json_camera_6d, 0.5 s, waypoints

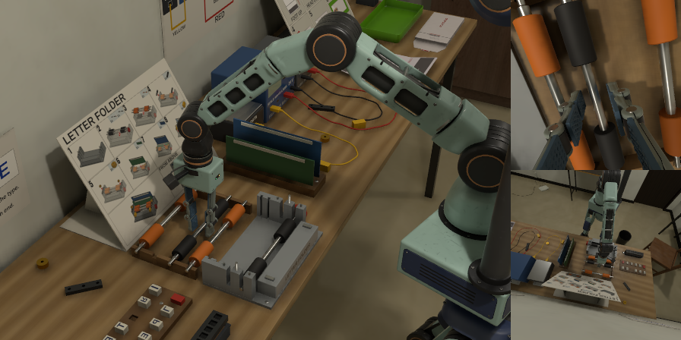R -125 125 1733, -1 81 58, -89 -27 37, 32. Base. Camera 1150, 0 -81 -58
{"arm": {"position": [-0.125, 0.125, 1.733], "rotation": [-0.463, 0.514, -0.722, -0.886, -0.274, 0.373], "gripper": 0.032}, "base": [0.000, 0.000, 0.000]}

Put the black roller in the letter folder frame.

{"arm": {"position": [-0.125, 0.125, 1.733], "rotation": [-0.452, 0.510, -0.732, -0.892, -0.264, 0.366], "gripper": 0.000}, "base": [0.000, 0.000, 0.000]}
